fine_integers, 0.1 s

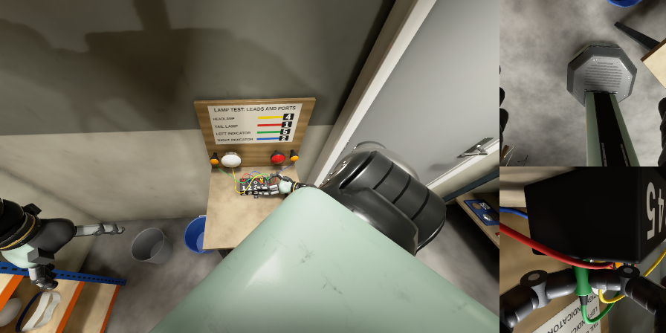R 407 -461 889, 92 26 -28, -27 96 0, 7, tips 0 -14 128, 23 77 145, 0 11 130, -23 77 146. L 450 180 1184, 0 0 -100, 0 -100 0, 126, tips 0 76 145, 23 -74 147, 0 -74 147, -23 -74 147. Base. Head -43 52. Camera 108 -52 1635, 45 -43 -79, -69 -73 0
40715,-46096,88884,-2552,18397,1955,699,0,-1356,12810,2303,7732,14492,0,1113,13019,-2303,7708,14550,45026,17957,118372,-31409,-10,26,12610,0,7575,14485,2303,-7409,14653,0,-7409,14653,-2303,-7409,14653,0,0,0,-7580,9022

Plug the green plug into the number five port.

40368,-45991,87699,-2557,18495,1981,0,0,236,11712,2303,7633,14491,0,-1476,11114,-2303,7723,14545,45064,17948,118359,-31407,-10,42,12610,0,7576,14485,2303,-7409,14653,0,-7409,14653,-2303,-7409,14653,-2,1,3,-7574,9021
